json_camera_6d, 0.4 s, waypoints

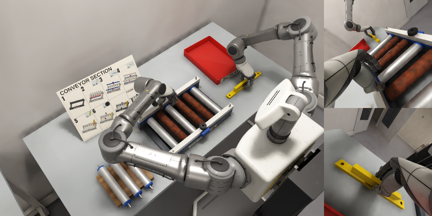R 480 -150 1642, 3 56 83, 66 61 -44, 11, tips 16 36 134, 25 63 135, 6 64 135, -11 63 132. L 28 -16 1462, 3 58 82, -86 42 -27, 41, tips 14 -22 134, 25 -79 135, 7 -80 135, -11 -80 131. Base. Camera 1303, -3 -58 -82
{"right": {"position": [0.480, -0.150, 1.642], "rotation": [0.750, -0.561, 0.351, 0.661, 0.610, -0.436], "gripper": 0.011, "thumb": [0.016, 0.036, 0.134], "index": [0.025, 0.063, 0.135], "middle": [0.006, 0.064, 0.135], "ring": [-0.011, 0.063, 0.132]}, "left": {"position": [0.028, -0.016, 1.462], "rotation": [0.504, 0.696, -0.511, -0.863, 0.425, -0.273], "gripper": 0.041, "thumb": [0.014, -0.022, 0.134], "index": [0.025, -0.079, 0.135], "middle": [0.007, -0.080, 0.135], "ring": [-0.011, -0.080, 0.131]}, "base": [0.000, 0.000, 0.000]}

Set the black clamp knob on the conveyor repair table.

{"right": {"position": [0.480, -0.150, 1.643], "rotation": [0.749, -0.563, 0.350, 0.662, 0.611, -0.434], "gripper": 0.000, "thumb": [0.012, 0.054, 0.127], "index": [0.024, 0.053, 0.131], "middle": [0.007, 0.060, 0.133], "ring": [-0.010, 0.061, 0.131]}, "left": {"position": [0.052, -0.053, 1.487], "rotation": [0.490, 0.700, -0.519, -0.871, 0.414, -0.264], "gripper": 0.041, "thumb": [0.014, -0.021, 0.134], "index": [0.025, -0.078, 0.135], "middle": [0.006, -0.080, 0.135], "ring": [-0.011, -0.080, 0.131]}, "base": [0.000, -0.001, 0.001]}
